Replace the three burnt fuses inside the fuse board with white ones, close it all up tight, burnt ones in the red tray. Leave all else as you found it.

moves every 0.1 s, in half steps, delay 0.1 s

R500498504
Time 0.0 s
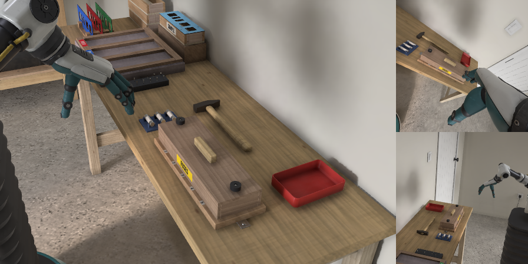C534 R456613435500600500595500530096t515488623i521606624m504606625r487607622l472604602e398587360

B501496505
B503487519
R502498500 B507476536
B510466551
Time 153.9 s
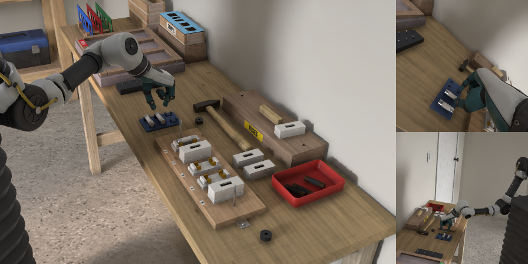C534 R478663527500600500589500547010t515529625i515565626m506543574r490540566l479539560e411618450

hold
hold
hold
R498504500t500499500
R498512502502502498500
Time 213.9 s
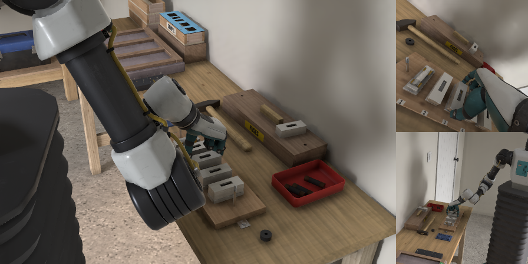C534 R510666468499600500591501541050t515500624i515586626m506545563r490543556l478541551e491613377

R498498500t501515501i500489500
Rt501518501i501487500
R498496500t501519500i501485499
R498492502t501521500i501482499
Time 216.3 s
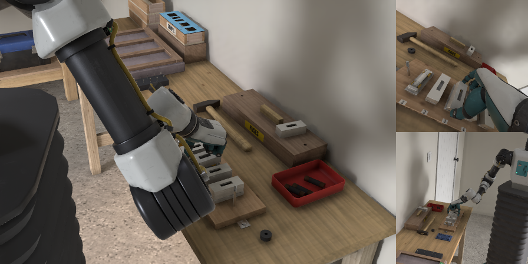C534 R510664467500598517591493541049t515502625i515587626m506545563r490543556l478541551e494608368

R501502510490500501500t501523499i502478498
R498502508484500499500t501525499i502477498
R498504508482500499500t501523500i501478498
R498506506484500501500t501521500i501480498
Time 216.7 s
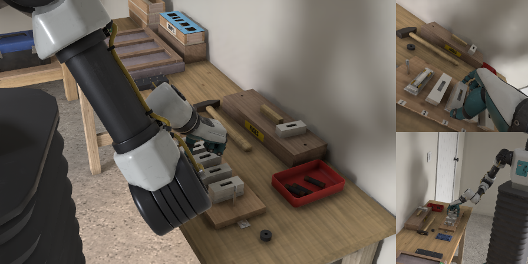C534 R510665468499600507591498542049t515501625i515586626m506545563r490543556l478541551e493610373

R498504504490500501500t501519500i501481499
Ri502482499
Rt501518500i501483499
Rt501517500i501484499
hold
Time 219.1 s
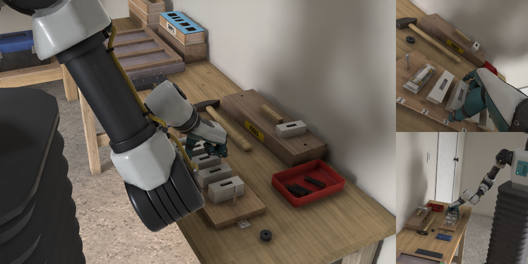C534 R510666468499600503591500542062t515494624i515599625m506543573r490541563l479539557e491612375

R506458506r500500502l500500502
R519450511
R541456524500502500500r500499501
R566468539498504500500r500499501
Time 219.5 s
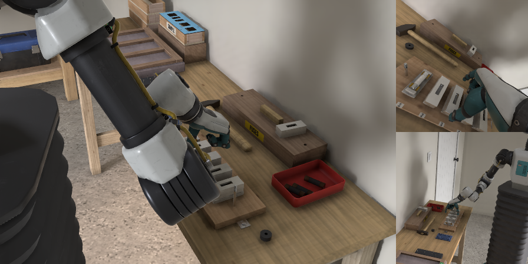C534 R515658470499600503591500541062t515494624i515599625m506544574r490541565l479539559e502605378

R585480550
R593486553498504498500
R597486553498504498500
R597486555498504498500
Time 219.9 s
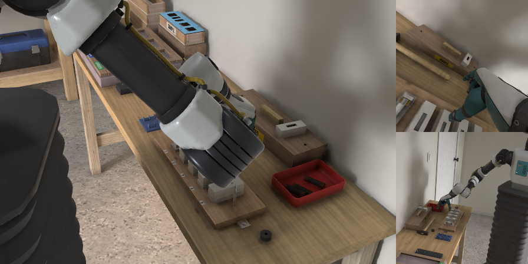C534 R532655479499600502592500539062t515494624i515599625m506544574r490540566l479539559e515596389

R595486553500504498500
R595488553500504498500
R593488549500504498500
R584490546498504498500
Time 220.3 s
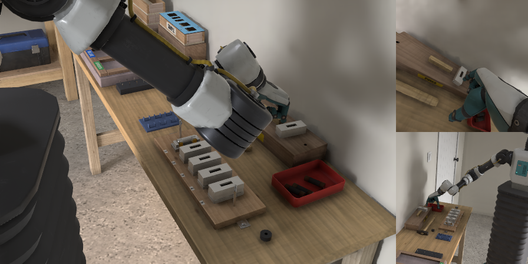C534 R554653490499600501593501536062t515494624i515599625m506544574r490540566l479539559e515595403

R562492535
R537494522
R516496509
hold
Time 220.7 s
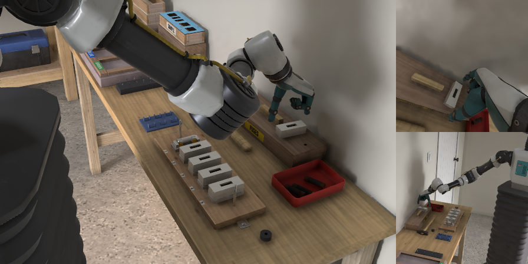C534 R567652497499600500594501535062t515494624i515599625m506544574r490540566l479539559e513595412

hold
hold
hold
hold
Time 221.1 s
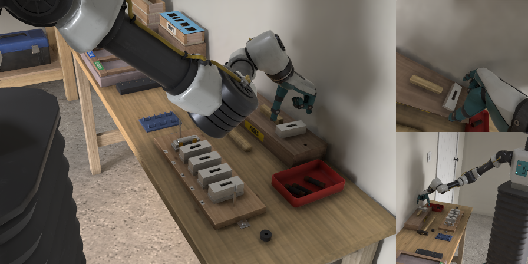C534 R566652497500600500594500535062t515494624i515599625m506544574r490540566l479539559e513596412

hold
R500496498
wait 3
R498502498
R498510498
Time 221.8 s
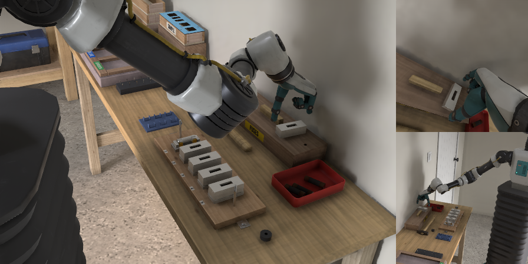C534 R567652497500600500594500535062t515494624i515599625m506544574r490540566l479539559e513596412

R496522500
R496530500
R496532498
R498530498
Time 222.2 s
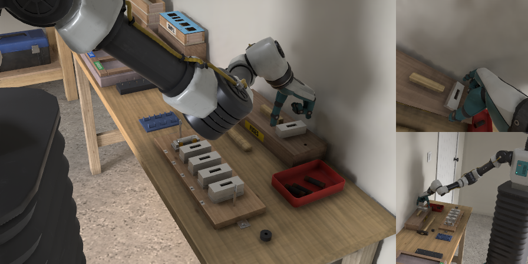C534 R567659497500600500594500535062t515494624i515599625m506544574r490540566l479539559e509599414

R498520500
R498510500
R498502498
hold
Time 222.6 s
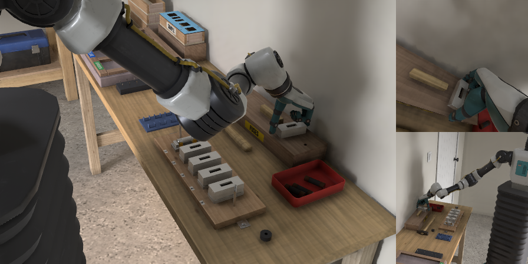C534 R567663497500600500594500535062t515494624i515599625m506544574r490540566l479539559e507600416

hold
hold
Rt500510500i500495500
hold
Rt500504500i500495500
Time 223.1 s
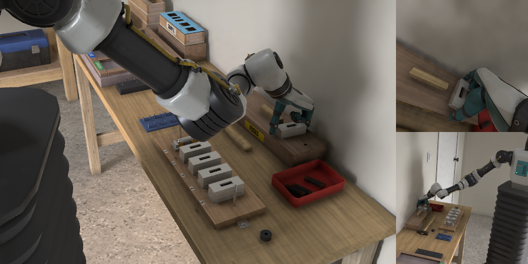C534 R567663497500600500594500535055t515500625i515596626m506544574r490540566l479539559e507600416

Rt500502500i500495500
Rt500504500
Rt501521499i501481500m500500498r500500498l500500498
Rt502536495i502466497m500500497r500500497
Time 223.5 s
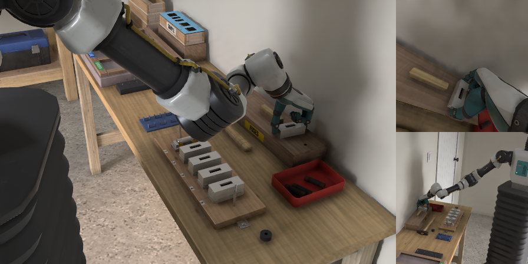C534 R567663497500600500594500535047t515505624i515591625m506544573r490540564l478539558e507600416

Rt502537495i502463496m500500497r500500497l501500497
Rt502528497i502472498m500500497r500500497
Rt501519499i501481500m500500497r500500497l501501498
R498490498t501514500i501487501m500500497r500500497l501501498
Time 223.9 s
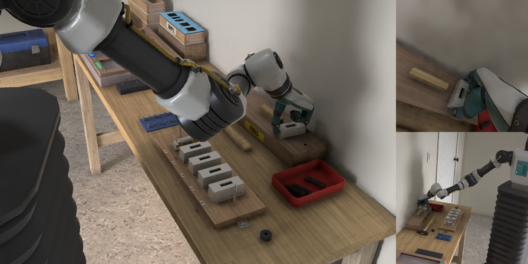C534 R567663497500600500594500535047t515505625i515590626m507544569r490540561l479540556e507600416

R498480498t500510500i500491501m500500497r500500497l500500498
R492468498t500507500i501492501m500500497l500500498
R480458497502500498500t500513500i501486501m500500497r500501498l500500498
R458458494t500522499i501477500l500501498
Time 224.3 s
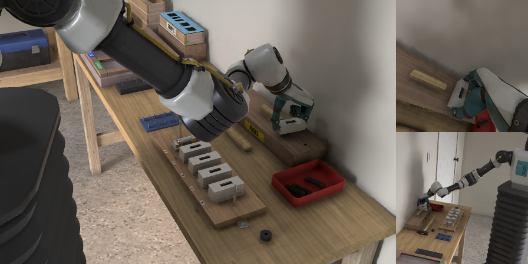C534 R564656497501600501594499535047t515505625i516591626m507544565r490541558l479540553e510598413

R429470492502498500500t501528497i501471498m500501498
R409480491502496500500t502531496i502468497m500501498r499501499l500501499
R397488489502496500500t502532496l500501499
R393494490504496500500t502531496i502469497r500501499
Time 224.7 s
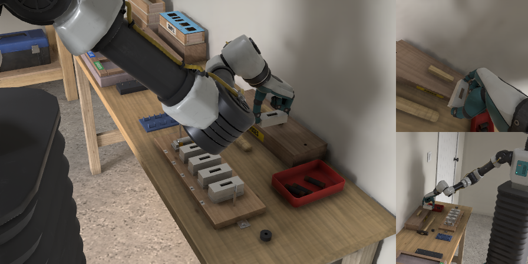C534 R548653495502600502593498537047t515506625i515590626m507545563r490542557l478541552e510601404

R393496490504496500500t502528497i502472498r500501499
R391494488504496500500t502526498i502474499
R393494488t502524498i502476499
R391496490502496500500t502523498i501477499
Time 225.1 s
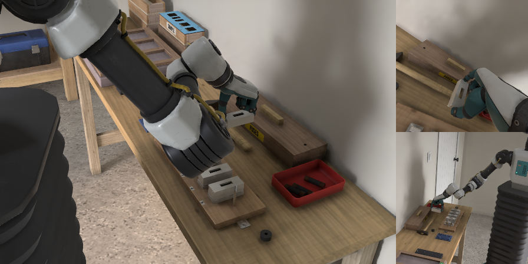C534 R523652493502600506592496539047t515506625i516590626m507545563r490543556l478542551e499610399

R393496492504496500500t501522498i500478499
R395498491504496500500
R405504491502496500500t501521499i501479500
R423518492502496500500
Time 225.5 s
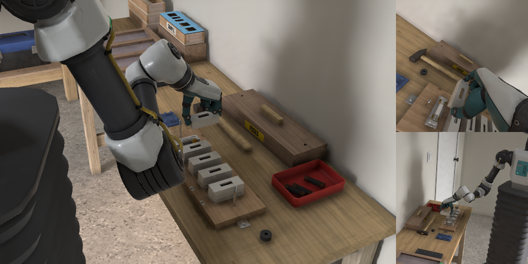C534 R502653491503600508591494542047t515505625i515591626m507545563r490543556l478542551e479620397

R450534495t501520499i502480500
R474538497t501522498i501478499
R490530501t501526497i501473498
R496520500t501527497
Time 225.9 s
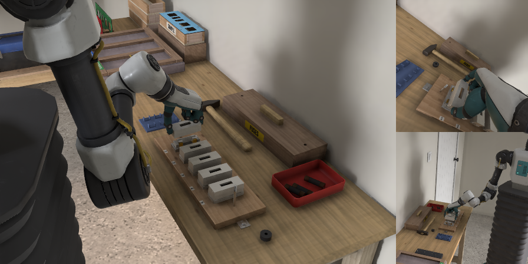C534 R497660491503600508590494543047t515505624i515590626m507545563r490543556l478542551e470622396

R498508500t501525498i502475499
Rt501523498i502478499
Rt501521499i502480500
Rt501520499i501481500
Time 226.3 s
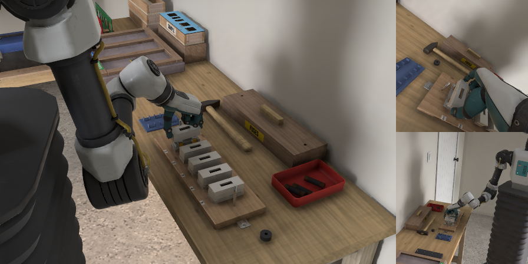C534 R497661491502600508590494543047t515505624i515590626m507545563r490543556l478542551e469622396

R500498500502500502500t501518499i501483500
R500500500t501519499i501481500
R500504498504500502500t501520499
R500508498506500504500
R502508498506500506500
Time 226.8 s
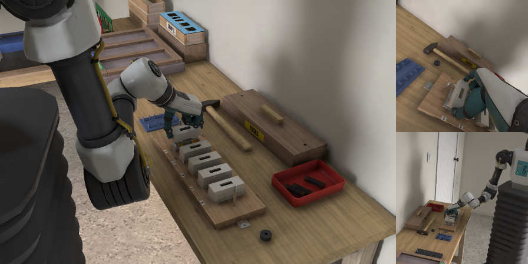C534 R497662491500599512590495542047t515505624i515591626m507545563r490543556l478542551e471622394

R502504498
R500504500502500502500
R498508500i501480499
R500508502
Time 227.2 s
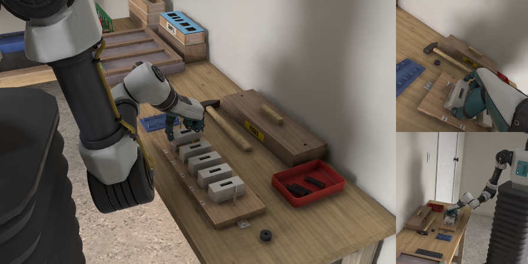C534 R498664491498599514591496542047t515505624i515591626m507545563r490543556l478542551e472622393

R502504508
R503502510496500500500t501519499i501482500
R498502508488500499500t501516500i500485501
R498502506482500499500t501514500i500488501
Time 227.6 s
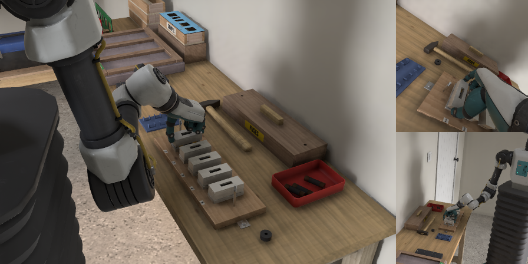C534 R498666492498599511590497542048t515505624i516590626m507545563r490543556l478542551e472622396

R498504504482502499500t501513500
R498504502486502501500t502521499i501480500
Rt502532496i502469497
Rt502534495i502467496
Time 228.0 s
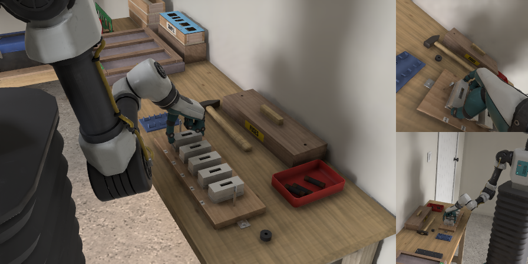C534 R498667492498600500591502542047t515505625i515590626m507545563r490543556l478542551e470622401

Rt502534495i502466496
Rt502532496i502469497
R498498500t502527497i502474498
R498502500t502524498i502477499
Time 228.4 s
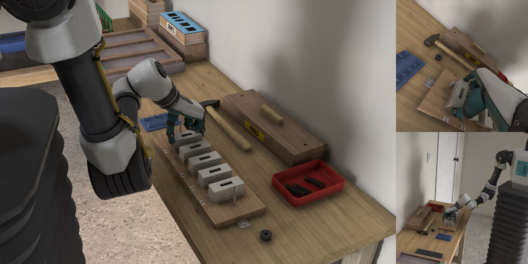C534 R498667492498600500591502542047t515506625i515590626m507545563r490543556l478542551e470622401

R498504500t501522498i501479499
R498504498t501520499i501481500
R498506498t501519499i501482500
Rt501517499i501484500
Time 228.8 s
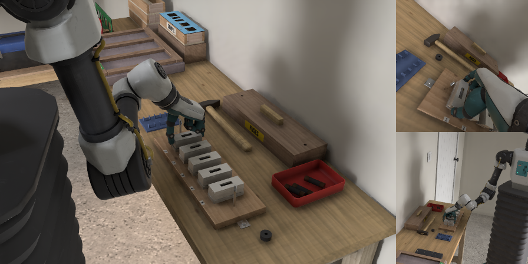C534 R498668492498600500591502542047t515505624i515590626m507545563r490543556l478542551e470622401

hold
Rt501519499i501482500
R498504500498500502500t501518499i501484500
Rt501516500i501486500
Rt501515500i501488500
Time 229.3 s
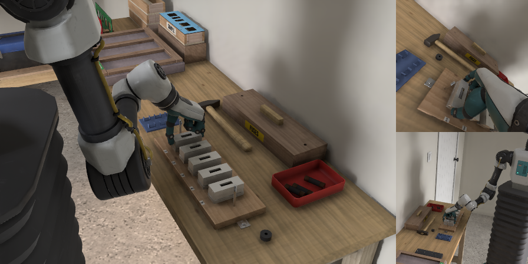C534 R498668492498600500591502542048t515504624i515590625m507545563r490543556l478542551e470622401

Rt501508500i501494500
Rt500501500i500500501
Rt500498500i500502501
Rt500496500i500503500
Rt500490500i500508499m500499503r500499502l500499501
Rm500500506r500499504l500500503
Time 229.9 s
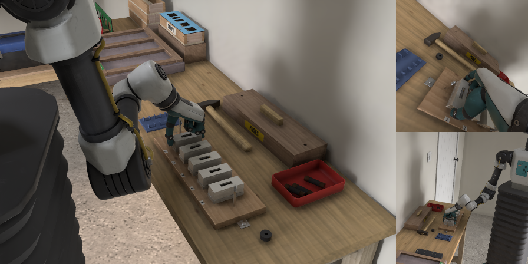C534 R498669492497600500591503542053t515501624i515594626m507545563r490543556l478542551e470622401

Rt500495500i500503500m500500506l500499504
Rm500500506r500499506l501497504
R498490498i500499500m500499505r500499505l501498504
R498480498m500499504r500499505l501499504
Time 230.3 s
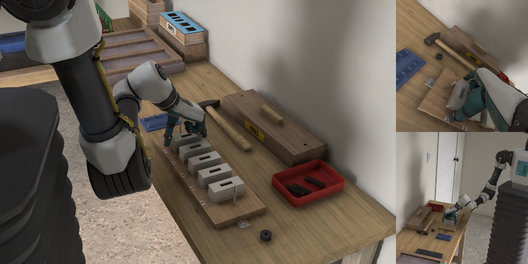C534 R498668492497600500591503542063t514494624i515599625m507544571r490541562l478539556e470622401

R500462500r500500502
R500444502i500501500r500500501
R510436505
R525442511500498500500
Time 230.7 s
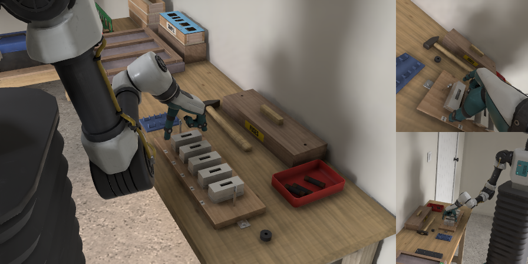C534 R498660492497600500591502542063t514494624i515599625m507543574r490540565l479539559e473621402

R549458521
R576476532500496498500
R594488539
R602492541500496498500
